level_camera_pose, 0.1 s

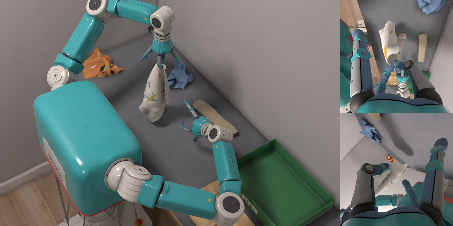R 103 1345 1113, -49 48 72, -82 1 -57, 44, tips 0 -29 123, 90 0 114, 0 29 123, -95 0 110. L -9 1138 1234, 0 100 -1, 25 1 97, 0, tips 0 -1 121, 83 0 119, 0 -14 122, -75 0 122. Base. Camera 1484, 1 76 65, 100 -2 0
R526836528451548572418501443044t500500500i500500500m500500500r500500500 L498785559500600499525501597000t500500500i500500500m500500500r500500500 B500500500

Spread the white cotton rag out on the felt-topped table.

R525836530449543575418500443045i504500496m500500499r498500498 L498785559500600499514501599000t500487491i502500498m500522487
